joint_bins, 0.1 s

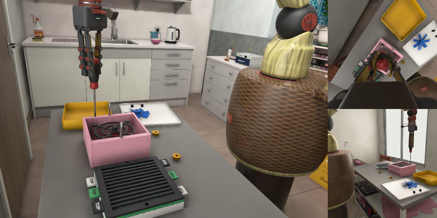R joints -10 29 24 70 0 56 38, 707 126 264, 0 0 -100, -46 -89 0, 29. Torso joints 366. Camera 510 848 434, -4 -93 -37, -100 2 7

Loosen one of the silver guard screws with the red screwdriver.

128 128 128 128 128 128 167 40 128
